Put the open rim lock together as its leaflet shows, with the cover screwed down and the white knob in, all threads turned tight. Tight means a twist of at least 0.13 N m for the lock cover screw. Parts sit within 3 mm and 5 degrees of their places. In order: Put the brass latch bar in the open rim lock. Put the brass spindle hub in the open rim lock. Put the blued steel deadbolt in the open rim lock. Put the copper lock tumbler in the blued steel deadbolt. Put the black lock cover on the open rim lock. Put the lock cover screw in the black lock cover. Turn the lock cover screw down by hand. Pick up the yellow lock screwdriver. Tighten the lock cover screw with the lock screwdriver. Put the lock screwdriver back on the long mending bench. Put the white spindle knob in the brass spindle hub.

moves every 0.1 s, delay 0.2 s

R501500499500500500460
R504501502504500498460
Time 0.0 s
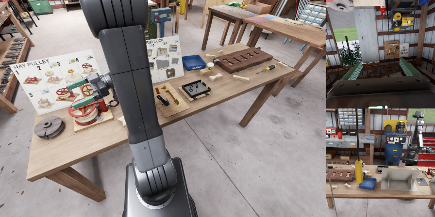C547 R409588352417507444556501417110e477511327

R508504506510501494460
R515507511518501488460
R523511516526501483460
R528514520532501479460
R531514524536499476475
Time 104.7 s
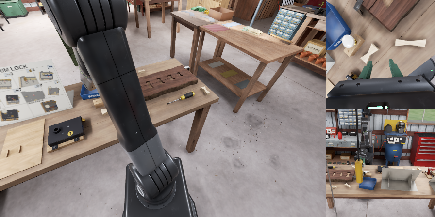C547 R436634391487596524596519478048e468510319

R555500523505468488500
R555500522503468489500
R555500522501467490500
R554501522500467493500
R552501521498467496500
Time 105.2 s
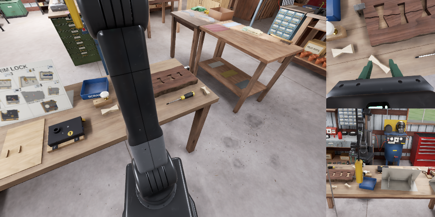C547 R466634403490596525592499539048e477510324

R551501520497467498500
R550501519496466501500
R551500519495466505500
R551500519495465508500
R551500518496465510500
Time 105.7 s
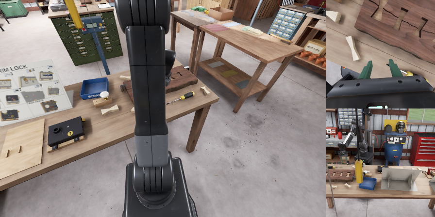C547 R494635414480597512551500586048e488514338

R551500518497465513500
R551501518499466515500
R549506517500468516500
R546513515502470516500
R536524513503477513500
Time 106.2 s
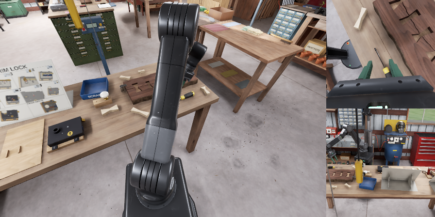C547 R522636424458590486488510599048e508530360

R525533509503484509500
R513529505502491505500
R506521502502496502500
R501510500
hold
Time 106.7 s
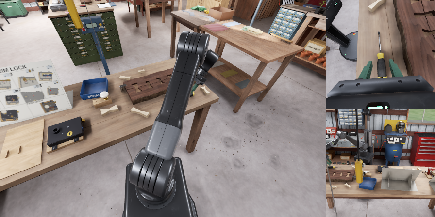C547 R537649430449582474455501590048e523553376

hold
hold
R499499499500500500500
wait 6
R498499499
hold
hold
hold
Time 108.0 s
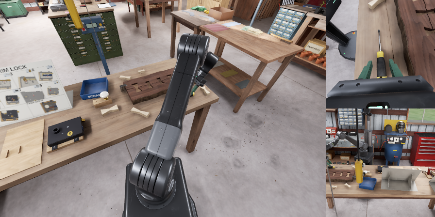C547 R537651430449582474455500589048e524555377

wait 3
R498507498500501500500
R498514498
R499517498500501500500
R500517498
R499516498
R499513499
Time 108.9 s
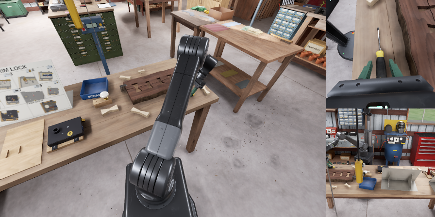C547 R537656430448582475456500590048e524557378

hold
R499501499
R499499499500500500460
R499500499500500500460
R500500499500500499460
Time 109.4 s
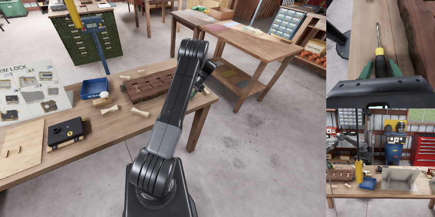C547 R537662430448582475456500590048e525560380

hold
R499498499500500500460
R499498499500500500490
R499499499500500500490
R499499499500500500490
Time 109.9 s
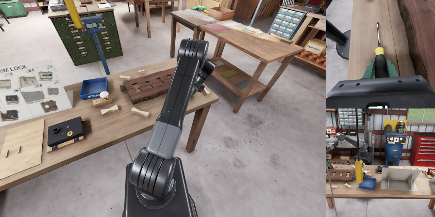C547 R537662430449582475456500590032e525560380

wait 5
R498489498501500500500
R496479498
R494469497502499500500
R493464496502498500500
R488461495504498500500
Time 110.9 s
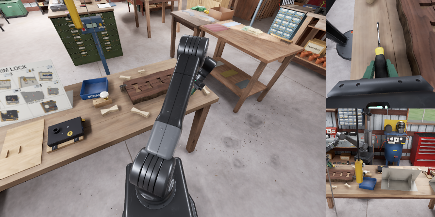C547 R536656429449582476456499590032e524557378

R481462492506497500500
R470466487509495500500
R461470484512494499500
R454474482515493499500
R452476480516492498500
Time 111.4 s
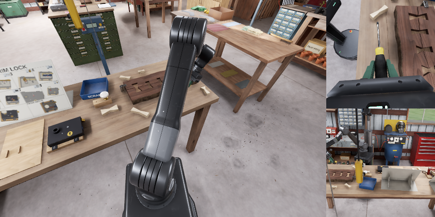C547 R525637425451585483450489586032e516540368

R452478480516492498500
R451478480515492497500
R451478480515491497500
R451478480516491497500
R451479480516491496500
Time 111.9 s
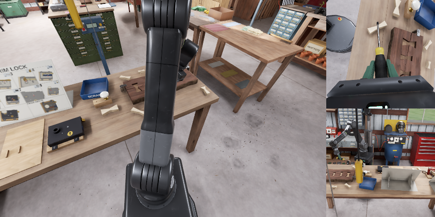C547 R499625415456590502437468571032e500519346

R451481480515491495500
R450482480515491495500
R450483480515491495500
R450483479515491495500
R450483479515491494500
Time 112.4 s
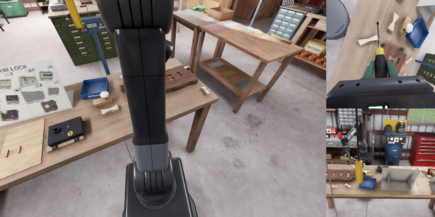C547 R473615405463590522423457548032e488508320

R451483479515492493500
R451483480515492493500
R450484480515491493500
R450485480515491492500
R449487479514492492500
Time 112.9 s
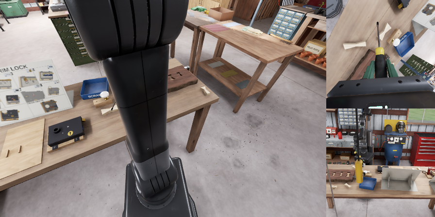C547 R445606394470586541412459522032e487505298

R448491479513492493500
R448495479512493493500
R449498480512494492500
R449500480512494491500
R449501480511494491500
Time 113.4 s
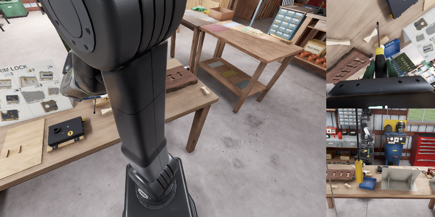C547 R417601383476578558404471499032e487505296

R449501480511494491500
R449501480511495491500
R450502480510495491500
R452505481509496492500
R460511484507497494500
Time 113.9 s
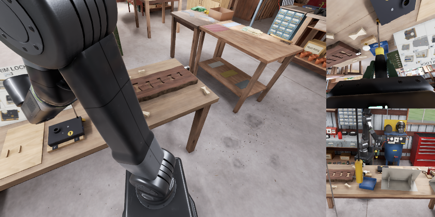C547 R389601371482567572402490485032e469507301

R469517487505498496500
R480518491
R489514495501499500500
R496507498500499500500
hold
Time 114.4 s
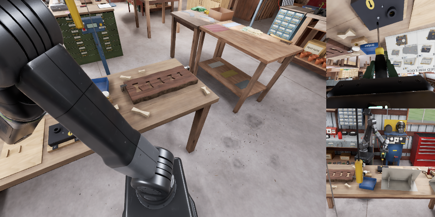C547 R371609364484561577402500480032e448514301

hold
hold
hold
R502500501
R503500501
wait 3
